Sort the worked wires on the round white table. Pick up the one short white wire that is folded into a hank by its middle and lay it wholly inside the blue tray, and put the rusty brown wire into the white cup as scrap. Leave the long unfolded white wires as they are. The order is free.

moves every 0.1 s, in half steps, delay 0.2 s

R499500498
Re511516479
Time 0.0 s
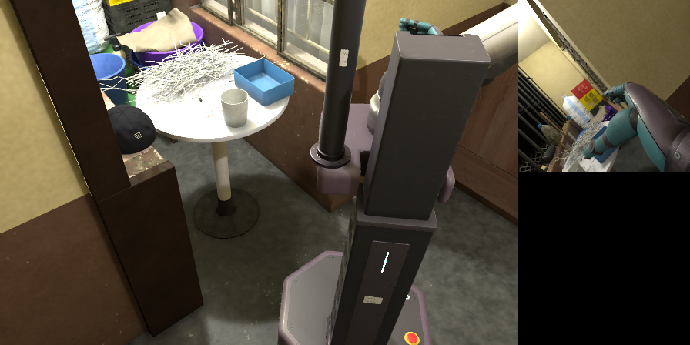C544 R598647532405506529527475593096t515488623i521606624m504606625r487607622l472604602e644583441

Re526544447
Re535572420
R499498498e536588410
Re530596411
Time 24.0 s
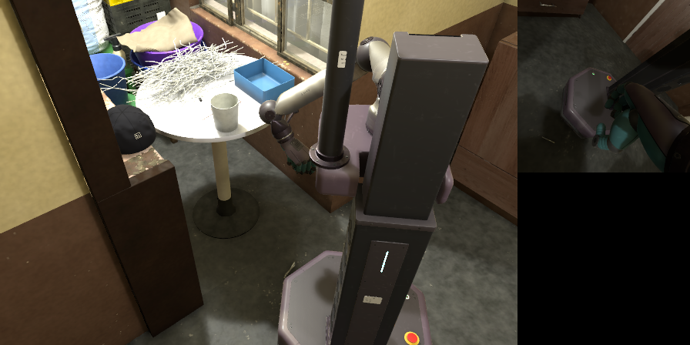C544 R528756510500600500580500440018t517524606i517570608m506544574r490540566l478539560e579660529

R501546497e498546501
R501552497e497552499
R502558499e496556498
R502554499e497552499
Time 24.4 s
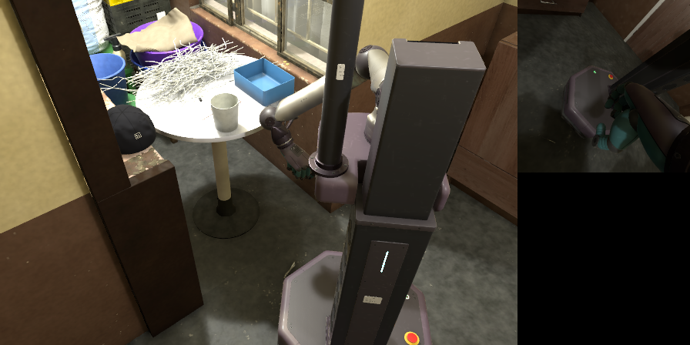C544 R528763510500600500580500440018t517524606i517570608m506544574r490540566l478539560e579667529

R502552499e497550499
R501548497e498548501
R499550498e500552500
R500550500e500552500
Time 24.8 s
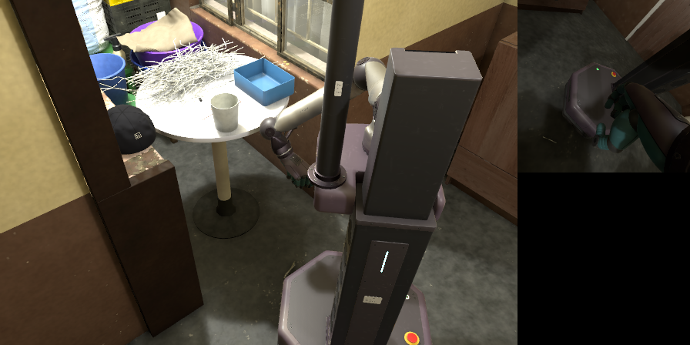C544 R528773510500600500580500440018t517524606i517570608m506544574r490540566l478539560e579677529

R500550500e500552500
R502550499e500552500
R502550499e500552500
R502548499e500552500
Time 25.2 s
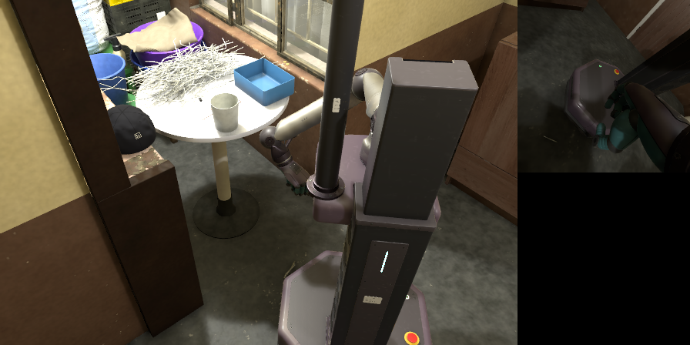C544 R528783510500600500580500440018t517524606i517570608m506544574r490540566l478539560e579686529

R502550499e500552500
R501548497e500552500
R501550497e497552499
R502548499e497550499
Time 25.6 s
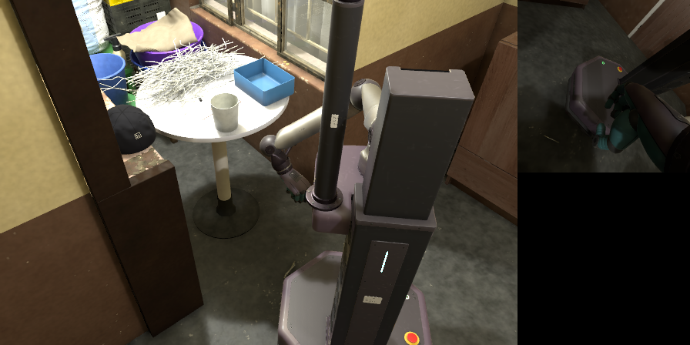C544 R528792510500600500580500440018t517524606i517570608m506544574r490540566l478539560e579696529

R500546500e498546501
R500548500e500550500
R499548498e500550500
R502548499e500550500
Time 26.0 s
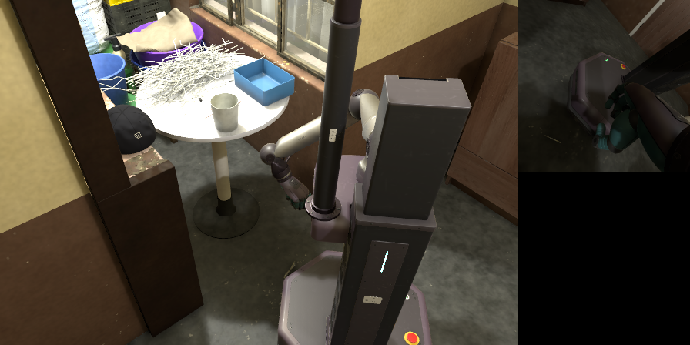C544 R528802510500600500580500440018t517524606i517570608m506544574r490540566l478539560e579707529

R502550499e500550500
R502550499e500550500
R502548499e500550500
R502548499e500552500
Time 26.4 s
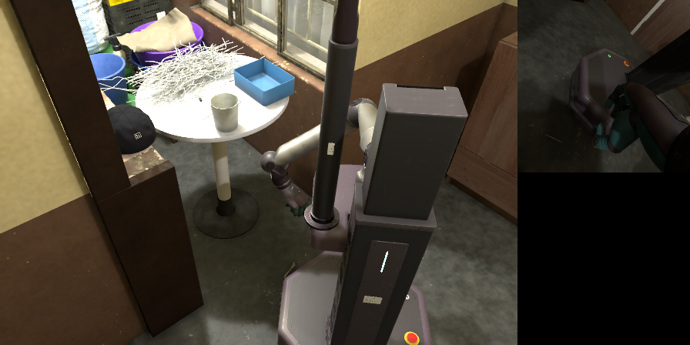C544 R528810510500600500580500440018t517524606i517570608m506544574r490540566l478539560e579713529

R500550500e500554500
R499552498e497554499
R499550498e497550499
R502546499e500546500
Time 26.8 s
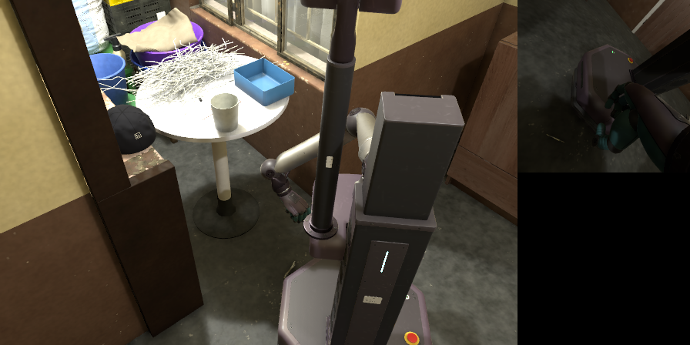C544 R528819510500600500580500440018t517524606i517570608m506544574r490540566l478539560e579723529

R502546499e500548500
R502546499e500550500
R500546500e500550500
R500548500e500550500
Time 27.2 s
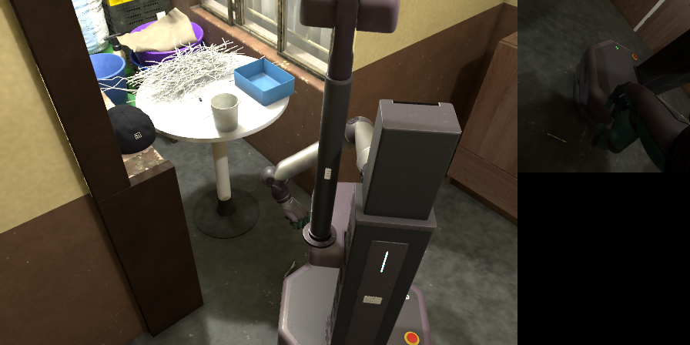C544 R528828509500600500580500440018t517524606i517570608m506544574r490540566l478539560e579732529

R500550500e498550501
R502552499e498552501
R502550499e500554500
R501550497e500554500
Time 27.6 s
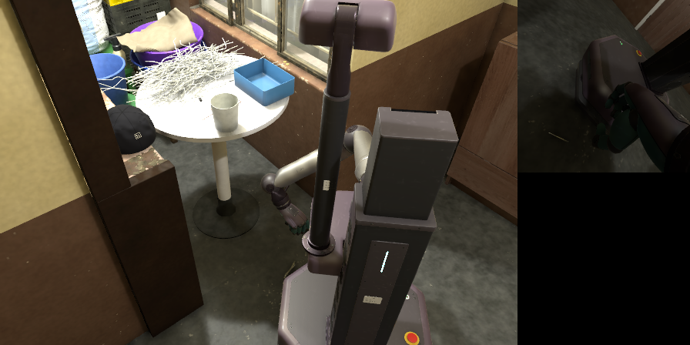C544 R528837510500600500580500440018t517524606i517570608m506544574r490540566l478539560e579741529

R499550498e500554500
R500548500e500552500
R500540500e501546502
R502534499e503540501
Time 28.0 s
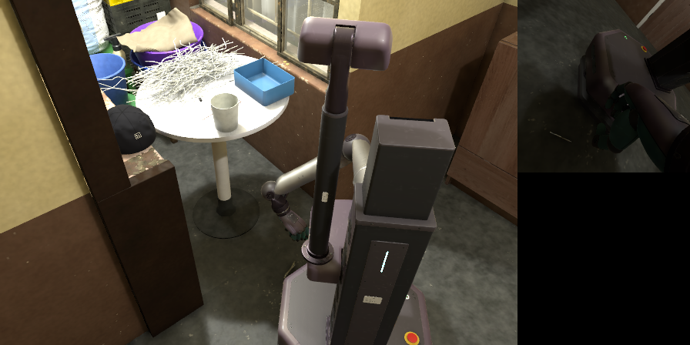C544 R528846509500600500580500440018t517524606i517570608m506544574r490540566l478539560e579750529

R502526499e501532502
R502518499
R500512500
hold
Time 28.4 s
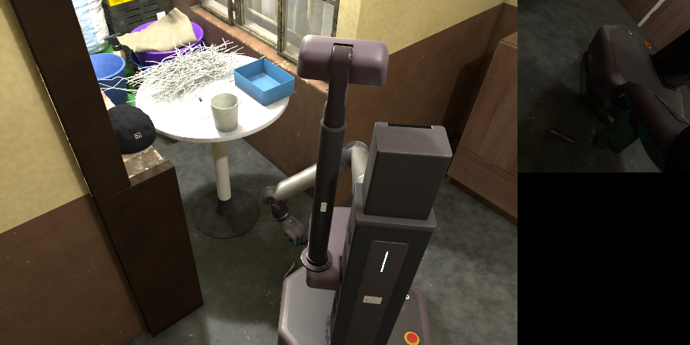C544 R528853509500600500580500440018t517524606i517570608m506544574r490540566l478539560e579758529

hold
hold
hold
R502502499
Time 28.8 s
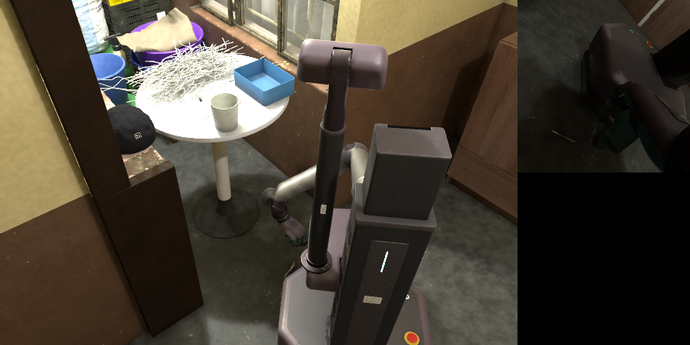C544 R528855509500600500580500440018t517524606i517570608m506544574r490540566l478539560e579759529

R502512499e500516500
R500526500e500530500
R500542500e500546500
R500554500e497554499
R500562500e496560498
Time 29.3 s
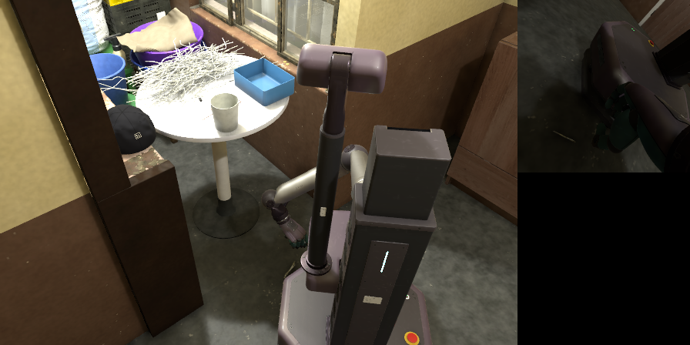C544 R528858509500600500580500440018t517524606i517570608m506544574r490540566l478539560e579761529

R500558500e496556498
R502550499e497550499
R502546499e500548500
R500546500e500548500
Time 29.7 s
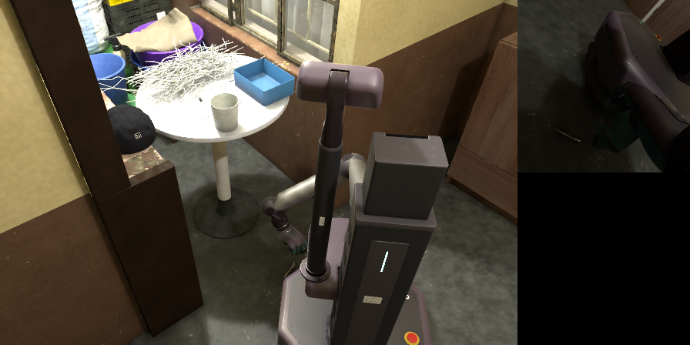C544 R528868510500600500580500440018t517524606i517570608m506544574r490540566l478539560e579771529

R500546500e500548500
R500548500e498548501
R499550498e498552501
R499550498e500554500
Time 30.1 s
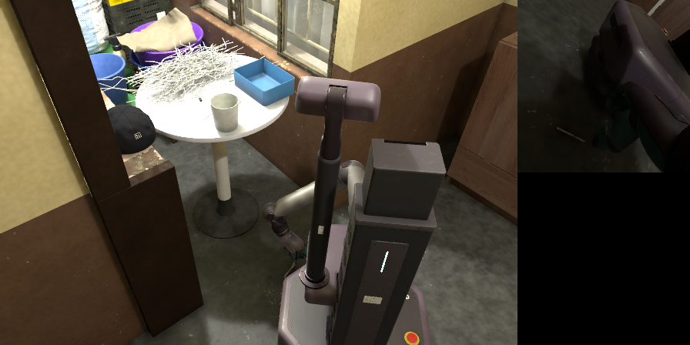C544 R528877510500600500580500440018t517524606i517570608m506544574r490540566l478539560e579780529

R500546500e500552500
R502538499e503546501
R500526500e503532501
hold
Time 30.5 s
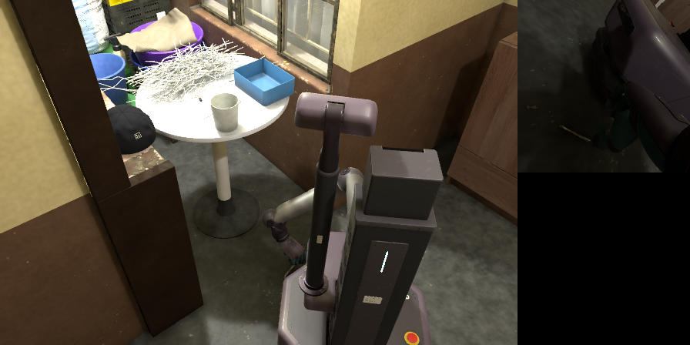C544 R528886509500600500580500440018t517524606i517570608m506544574r490540566l478539560e579789529

R500502500
hold
hold
R492526510t500503500i500497500
R483552518t500503499i500497499m500500499r500500499l501500499
